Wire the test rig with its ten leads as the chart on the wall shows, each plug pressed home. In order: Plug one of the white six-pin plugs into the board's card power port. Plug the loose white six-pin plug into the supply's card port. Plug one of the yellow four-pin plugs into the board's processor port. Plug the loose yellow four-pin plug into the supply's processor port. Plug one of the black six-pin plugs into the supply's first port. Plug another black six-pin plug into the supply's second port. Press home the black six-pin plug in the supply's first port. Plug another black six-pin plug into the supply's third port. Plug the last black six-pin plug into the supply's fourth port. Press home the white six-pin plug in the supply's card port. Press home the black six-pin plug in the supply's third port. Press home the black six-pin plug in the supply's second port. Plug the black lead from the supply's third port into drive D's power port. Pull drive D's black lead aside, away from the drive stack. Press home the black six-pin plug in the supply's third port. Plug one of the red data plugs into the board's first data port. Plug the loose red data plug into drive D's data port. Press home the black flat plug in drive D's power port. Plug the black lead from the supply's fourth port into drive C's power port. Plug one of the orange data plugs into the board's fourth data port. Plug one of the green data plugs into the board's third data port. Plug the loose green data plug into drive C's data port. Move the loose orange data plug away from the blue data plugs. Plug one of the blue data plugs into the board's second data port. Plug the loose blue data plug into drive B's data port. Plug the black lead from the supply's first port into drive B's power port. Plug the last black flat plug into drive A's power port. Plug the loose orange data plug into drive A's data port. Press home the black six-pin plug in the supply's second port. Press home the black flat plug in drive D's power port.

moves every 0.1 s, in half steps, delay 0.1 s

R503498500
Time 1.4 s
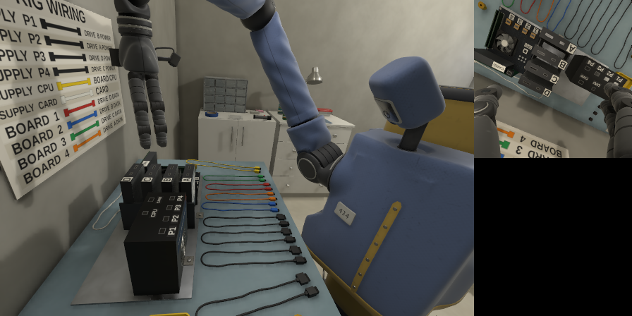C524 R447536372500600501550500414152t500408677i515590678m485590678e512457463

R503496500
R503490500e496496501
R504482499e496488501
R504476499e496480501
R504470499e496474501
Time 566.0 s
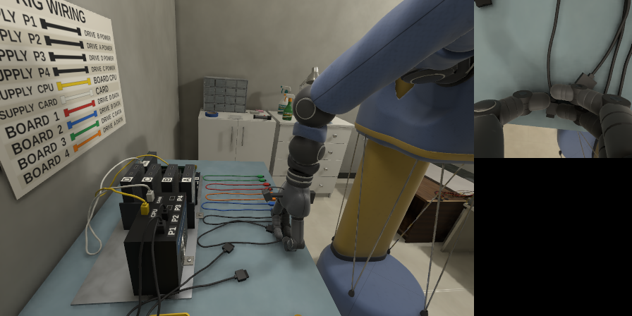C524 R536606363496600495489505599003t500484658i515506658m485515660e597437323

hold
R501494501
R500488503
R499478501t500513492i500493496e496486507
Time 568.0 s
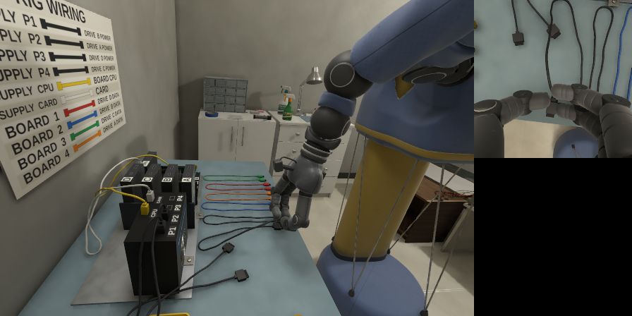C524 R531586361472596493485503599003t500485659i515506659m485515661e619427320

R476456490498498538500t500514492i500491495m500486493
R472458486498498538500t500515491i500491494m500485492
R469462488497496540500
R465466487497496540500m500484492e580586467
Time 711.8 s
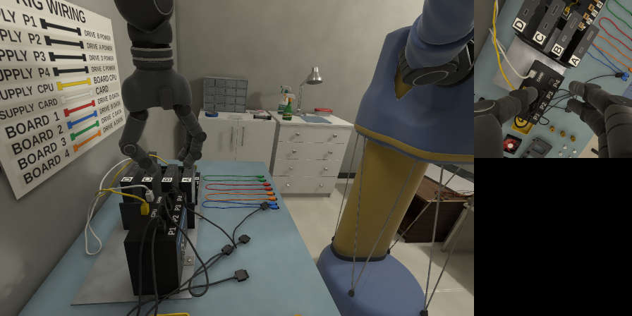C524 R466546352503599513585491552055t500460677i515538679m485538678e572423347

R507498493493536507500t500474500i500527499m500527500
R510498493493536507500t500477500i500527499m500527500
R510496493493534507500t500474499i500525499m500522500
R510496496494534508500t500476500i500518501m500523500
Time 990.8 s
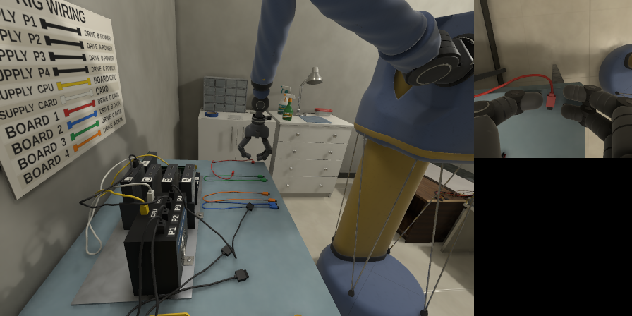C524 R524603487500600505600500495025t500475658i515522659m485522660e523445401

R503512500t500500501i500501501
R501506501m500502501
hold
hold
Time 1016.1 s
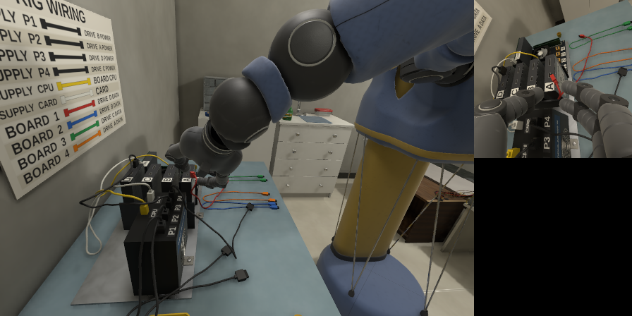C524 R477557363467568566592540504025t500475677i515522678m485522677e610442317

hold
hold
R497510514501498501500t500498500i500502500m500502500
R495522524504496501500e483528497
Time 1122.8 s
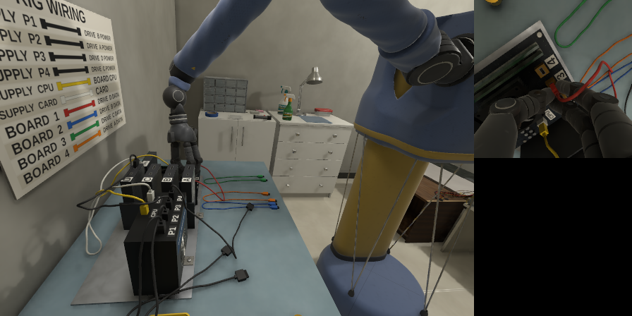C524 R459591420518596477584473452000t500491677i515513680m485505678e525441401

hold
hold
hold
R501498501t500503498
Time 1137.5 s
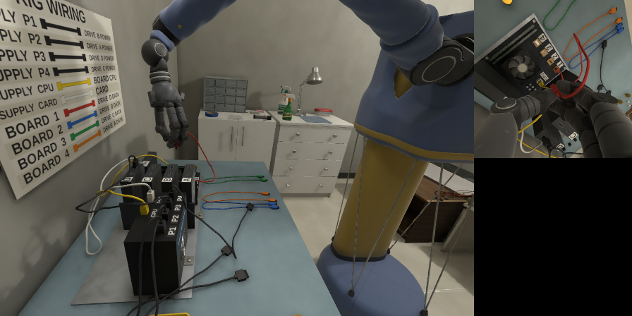C524 R451561415522594475579468448000t500494675i515513680m485502676e528428407

R535572524t500518490i500478490m500488494
R522566514t500521488i500476489m500486492
R511558506t500524486i500474487m500484491
R504552501t500526484i500472486m500482490
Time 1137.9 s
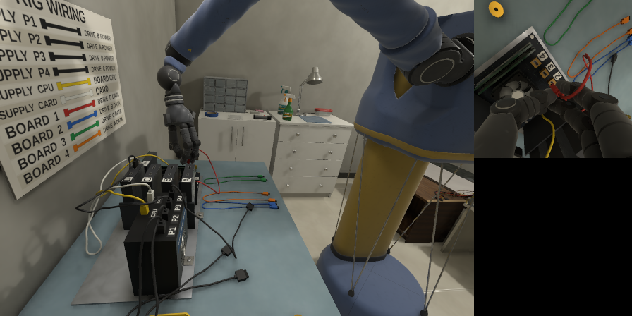C524 R458578421522594476579468448000t500494675i515513680m485502676e526435404

R504550499
R503546497t500521487i500475488m500486492
R501528499t500520489i500476489m500486493
Ri500477489m500487493
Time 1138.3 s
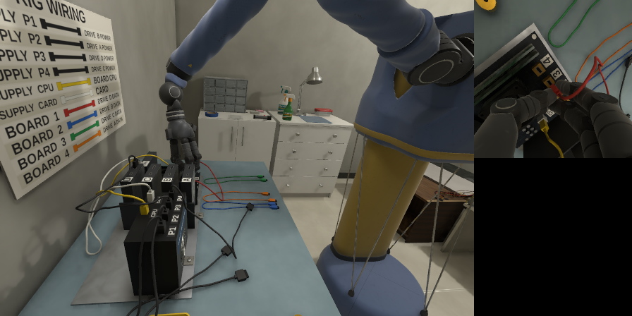C524 R459589420523594476579468448000t500495675i515513680m485501676e523441405

Rt500517491i500479491m500489495
Rt500512494i500483493m500493497
Rt500511495i500484494m500494497
R501496504503504500500
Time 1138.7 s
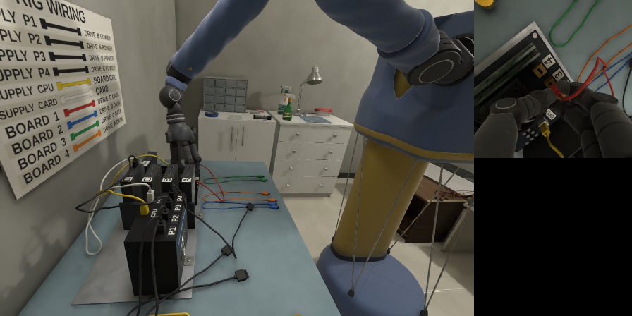C524 R459591420522595476579468448000t500494675i515513680m485502677e523442405

R501496504503506500500
R501496504503504500500
hold
hold
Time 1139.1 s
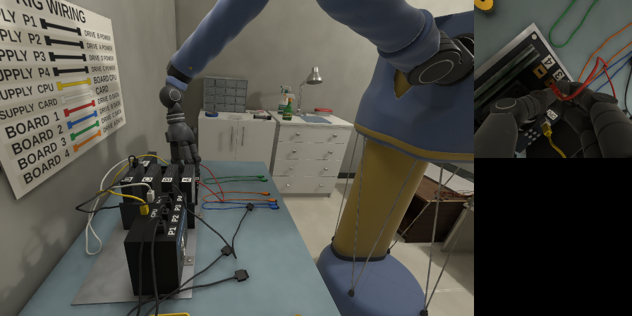C524 R458591420522595477578469445000t500494676i515513680m485502677e523441405

hold
R503498500501498504500
R506500500501494507500
R507498499503494506500
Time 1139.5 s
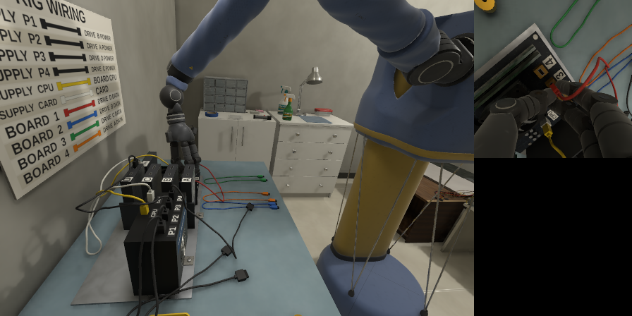C524 R458591420520596478579471446000t500494676i515513680m485502677e524441404

hold
hold
hold
R501498501
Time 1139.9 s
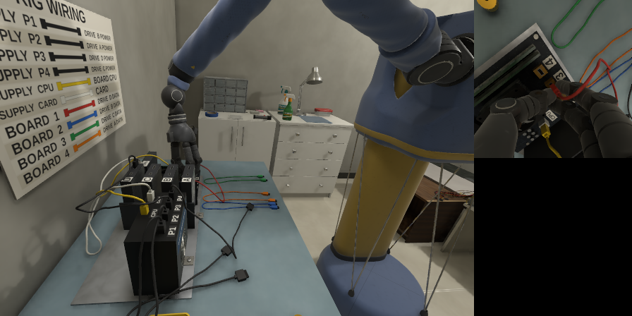C524 R459591420519596480581473447000t500494676i515513680m485502677e525440401

R503500500
R503500503
R501500504
R500502503t500515492i500482492m500491495
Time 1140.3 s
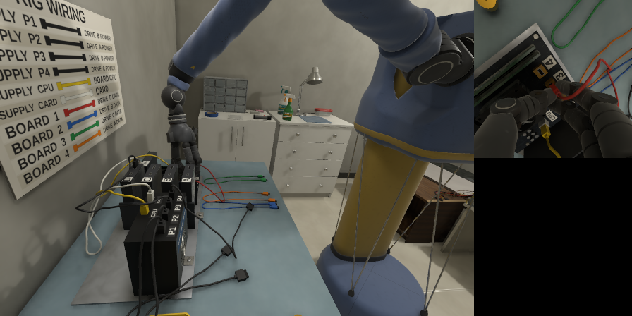C524 R459591420519596480581473447000t500494676i515513680m485502677e525440401

R501502501t500518490i500479490m500489494
R503502500t500520489i500477489m500487493
R503502500t500522487i500475488m500485492
Rt500525485i500473486m500483490
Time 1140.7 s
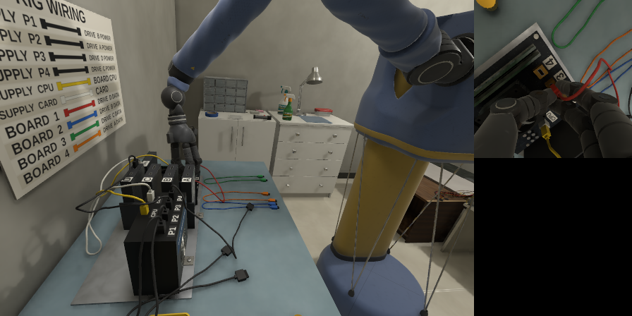C524 R459592420519596480581473447000t500495675i515513680m485502676e525441401

R501504501t500526484i500472486m500482490
hold
Rt500525485
hold
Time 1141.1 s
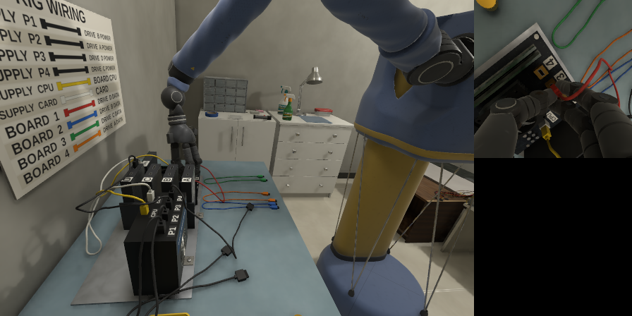C524 R459592420519596480580473447000t500495675i515513679m485501676e525441402

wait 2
R503504500
R504504501
R503504503
hold
R500506500
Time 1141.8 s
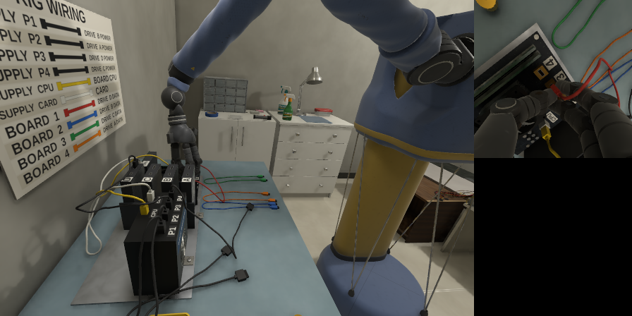C524 R459592420519596480581473447000t500495674i515513679m485501676e524441402

hold
R503504500
hold
R501506501
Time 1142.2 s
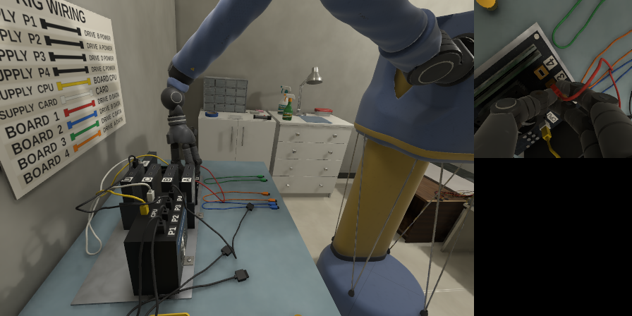C524 R459592420519596480580473447000t500495674i515513679m485501676e524441402

hold
hold
hold
R503506500
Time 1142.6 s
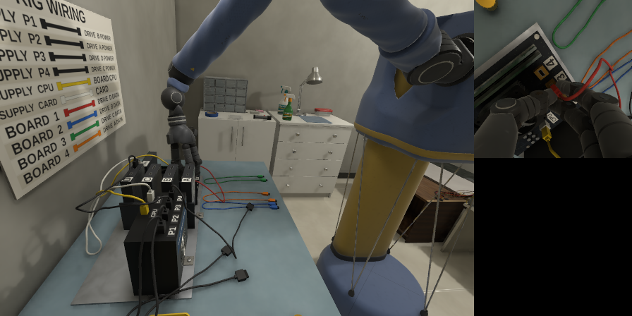C524 R459593420519596480580473447000t500495674i515513679m485501676e524441402

hold
R503506503
hold
R501508501
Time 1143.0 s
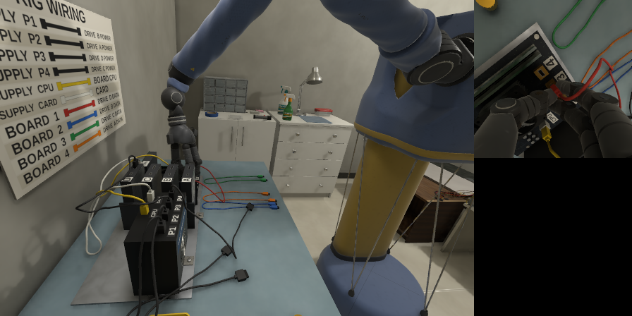C524 R459593420519596480580473447000t500495674i515513679m485501676e524441402

hold
hold
R503506500t500513494i500484494m500491496
R503504500t500499500i500499500m500499500
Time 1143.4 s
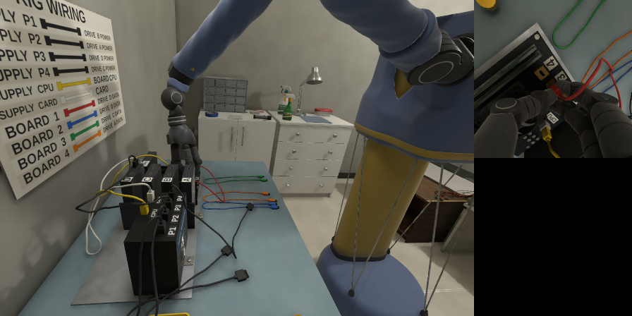C524 R459593420519596480580473447000t500496674i515513680m485502676e524442402

R503502500t500499500i500501500m500501500
R503500500t500497500i500502500m500502500
R501498501t500496500i500503499m500503499
R501496501t500489501i500505498m500510500
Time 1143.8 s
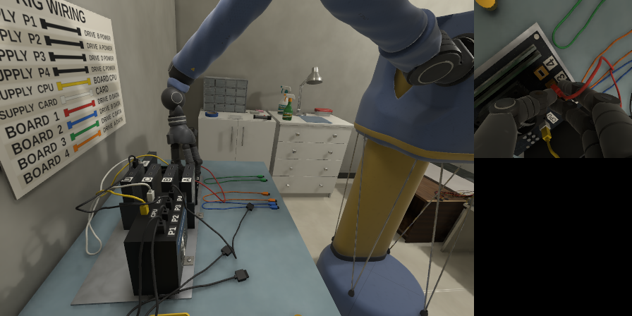C524 R459593420519596480581473447000t500495674i515517680m485504676e524441401

R503490500t500484503i500506498m500513502
R503486500t500481503i500504498m500512502
R503486500t500482504i500499500
R504490501t500486503i500497500m500503501
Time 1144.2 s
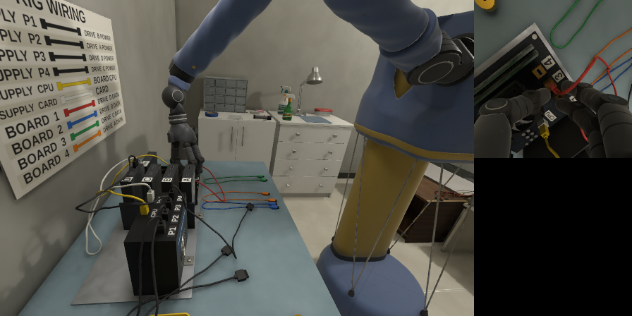C524 R459591420519596480581473447014t500483675i515522678m485516677e525440401

R503488503t500488503
R501488501
R501490501t500493502
Rt500496502
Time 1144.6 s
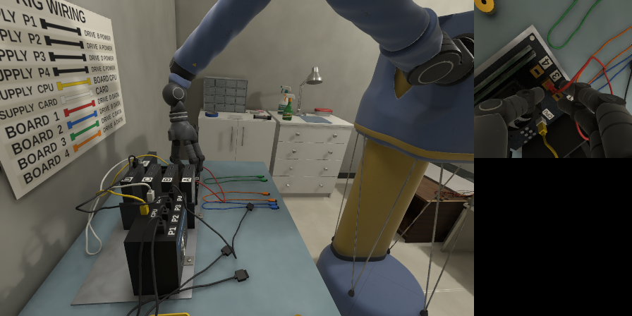C524 R460589420519596480580473447022t500474677i515519678m485518678e526439400

Rt500498501
Rt500500501
Rt500501500
R499500501t500502500
R497502503t500502500
Rt500502500
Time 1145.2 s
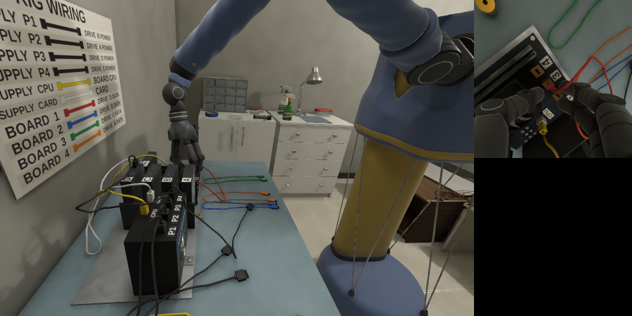C524 R460589420519596480580473447021t500476677i515519678m485518678e526438400

Rt500501500
R501500501t500501500
hold
Rt500505500i500496500m500496500
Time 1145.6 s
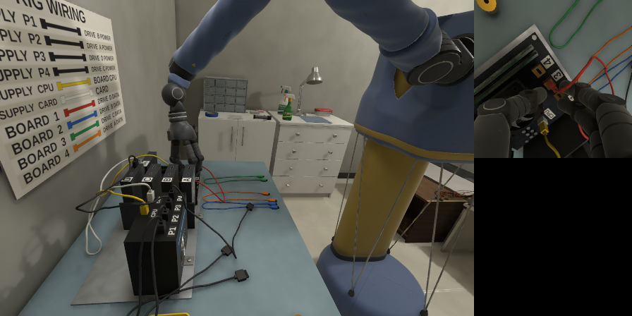C524 R459589420519596480581473447017t500479677i515519678m485518678e526439400

Rt500506500i500495500m500495500
Rt500506500i500495500m500495500
Rt500506500i500495500m500495500
Rt500506500i500495500m500495500
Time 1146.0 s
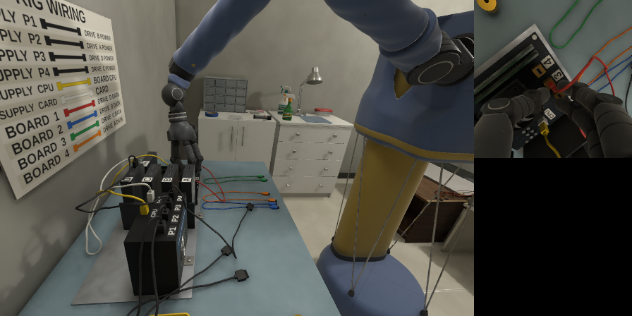C524 R459590420519596480581473447007t500485677i515515678m485514678e526439401

Rt500506500i500495500m500494500
Rt500503499i500498499m500498499
Rt500506497i500495498m500497498
Rt500509495i500491496m500495497
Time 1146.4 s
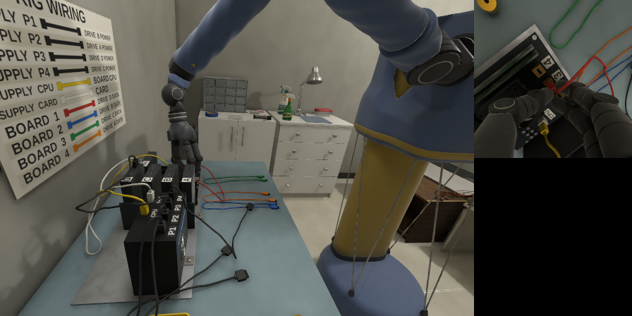C524 R459589420519596480581473447000t500490678i515513679m485508678e526439401

Rt500510494i500490495m500494497
Rt500510495i500488495m500494498
Rt500509496
R501490501t500510496i500490496
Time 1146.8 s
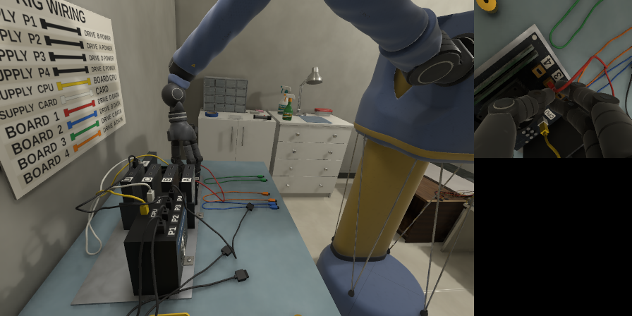C524 R459590420519596480581473447000t500492675i515512678m485505676e526439401

R501482501
R503464503
R503446503
R501430501
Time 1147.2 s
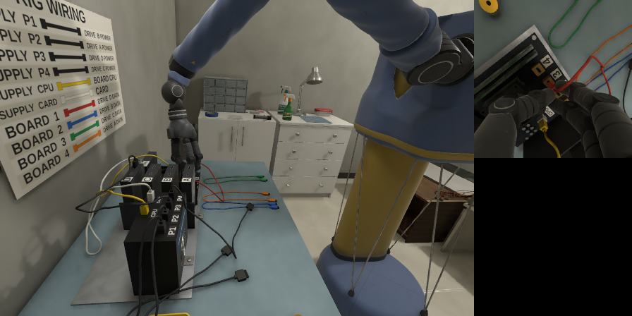C524 R459586420519596480581473447000t500492676i515512678m485504676e527437400

R499422499
R490418493503500497500
R478418486504500496500
R462418475507498496500
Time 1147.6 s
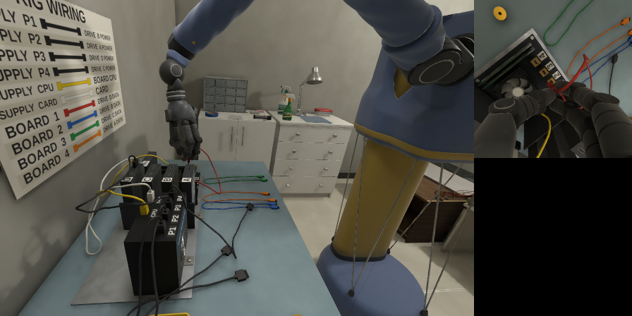C524 R458570419519596481580473447000t500492676i515512678m485504676e531429398

R452420468509498494500
R451428453509498494500
R457440441507498496500
R468456430506500497500
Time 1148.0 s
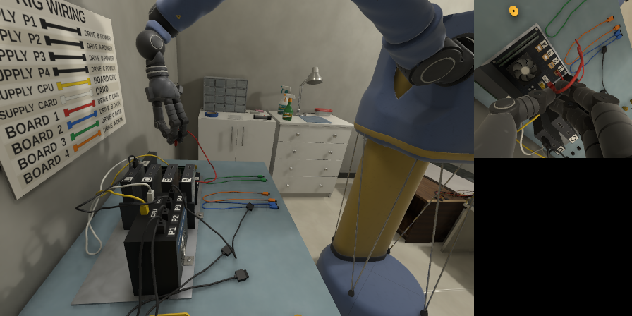C524 R449554412523597487580474446000t500492676i515512678m485504676e532424402

R478472421
R487482418
R491488416500500500500
R493490418
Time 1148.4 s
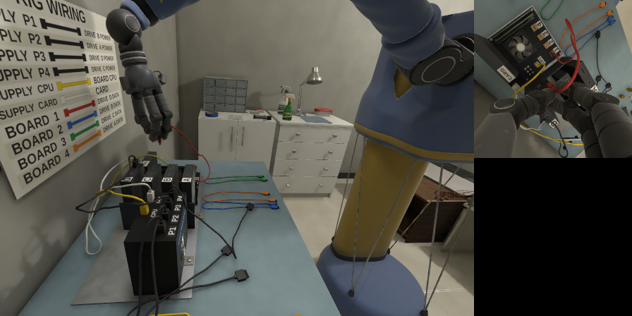C524 R443548395524597490580474446000t500492676i515512678m485504676e531424403

R492494421
R488502431
R484514446
R482526470
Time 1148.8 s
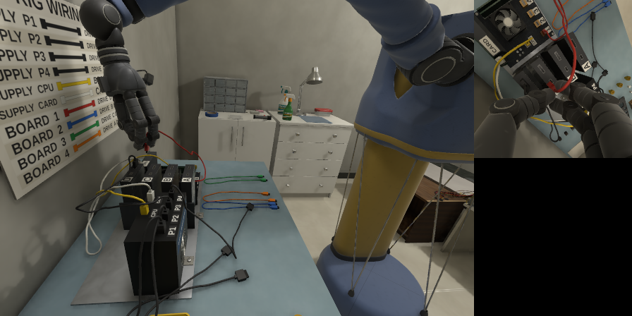C524 R440547377524597490580474445000t500492676i515512678m485504676e530427402

R480532491
R482534501
R484532504
R491518503
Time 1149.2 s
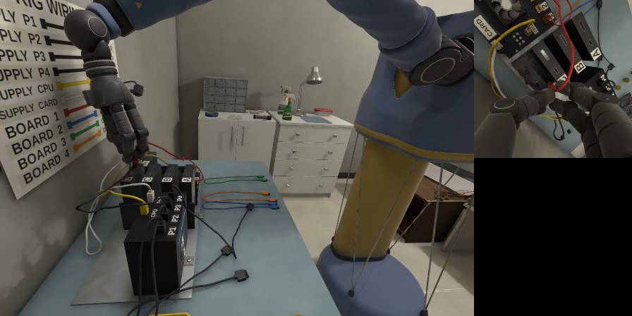C524 R435555373525596490580474445000t500492676i515512678m485504676e525436404

hold
hold
hold
hold
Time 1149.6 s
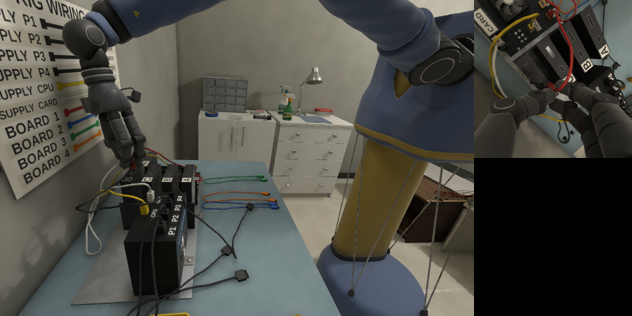C524 R434557373524596490580474445000t500492676i515512678m485504676e524438405

hold
hold
R500506503503498497500
R493510504506498492500
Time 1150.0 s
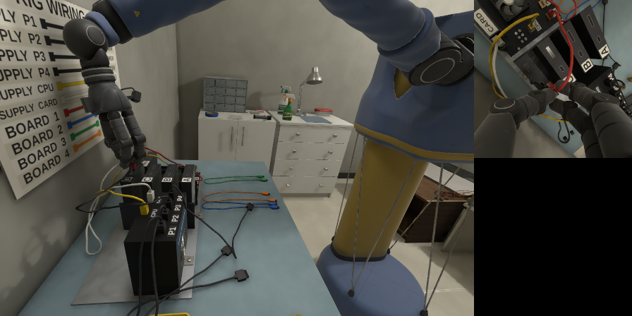C524 R434557373524596490580474445000t500492676i515512678m485504676e524439405

R487510507
R486504508e474564534
R496498504500500500500
hold
